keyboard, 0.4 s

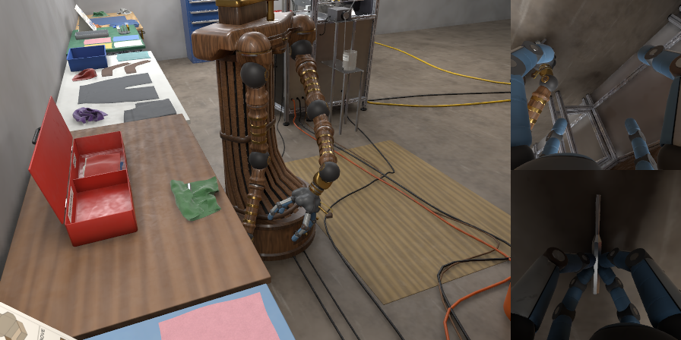R -91 1560 1479, 0 100 0, 84 0 -55, 11, tips 0 -14 176, 16 3 177, 3 16 177, -14 -3 177. L 105 1004 1254, -58 81 -12, 23 2 -97, 160, tips 0 89 179, 90 0 179, 0 -90 179, -90 0 179. Base. Camera 1599, -2 51 86, 100 3 0

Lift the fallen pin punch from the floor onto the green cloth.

R> r2 s1 x11 L> x1
